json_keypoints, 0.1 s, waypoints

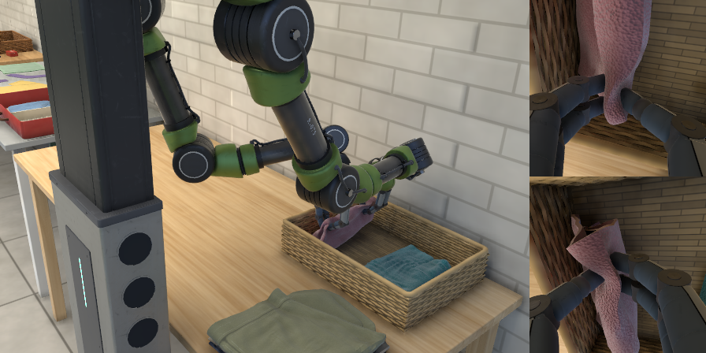R 616 -41 105, 0 25 -97, 0 -97 -25, 3, tips 0 -19 144, 12 1 146, -12 2 146. L 462 -41 105, 0 25 -97, -1 -97 -25, 4, tips 0 7 143, 12 -15 146, -12 -14 146. Base. Camera -438 -873 777, 58 71 -41, 78 -62 2
{"right": {"points": [616.2, -70.7, 221.2, 616.4, -29.2, 107.9, 616.4, -51.9, 102.1], "thumb": [0.0, -19.4, 144.4], "index": [11.5, 0.7, 146.3], "middle": [-11.5, 1.6, 145.7]}, "left": {"points": [462.0, -71.2, 221.0, 462.2, -52.5, 101.8, 462.4, -28.8, 108.0], "thumb": [0.0, 7.2, 143.3], "index": [11.5, -14.7, 146.4], "middle": [-11.5, -14.0, 146.3]}, "base": [0.0, 0.0, 0.000]}

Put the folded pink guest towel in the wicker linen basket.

{"right": {"points": [615.9, -93.6, 210.1, 615.9, -51.3, 97.3, 615.9, -71.4, 91.7], "thumb": [0.0, 7.0, 132.3], "index": [11.5, -19.8, 134.4], "middle": [-11.5, -16.6, 135.3]}, "left": {"points": [461.9, -89.7, 211.3, 461.9, -71.5, 92.3, 462.1, -52.1, 96.9], "thumb": [0.0, -15.2, 130.3], "index": [11.5, 6.5, 136.4], "middle": [-11.5, 7.2, 136.7]}, "base": [0.3, -0.7, 0.000]}
